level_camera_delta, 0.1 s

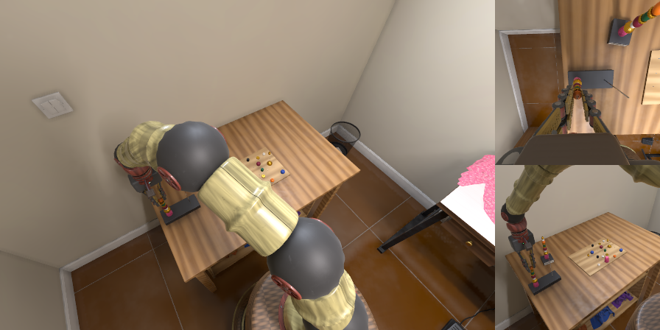R -347 804 413, 0 100 0, 84 0 54, 17. Base. Camera 977, 0 81 58, 100 -1 0

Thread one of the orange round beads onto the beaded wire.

R500505500500500500513 B500500500
